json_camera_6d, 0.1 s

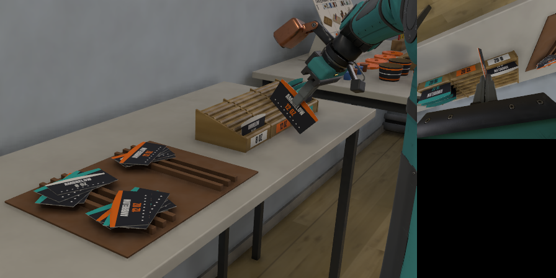R 211 -92 1187, -51 63 58, -63 18 -75, 0. Camera 430, 2 -94 -34
{"arm": {"position": [0.211, -0.092, 1.187], "rotation": [0.582, 0.753, -0.305, -0.633, 0.184, -0.752], "gripper": 0.000}}

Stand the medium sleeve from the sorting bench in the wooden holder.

{"arm": {"position": [0.203, -0.115, 1.213], "rotation": [0.869, 0.486, -0.094, -0.327, 0.422, -0.846], "gripper": 0.000}}
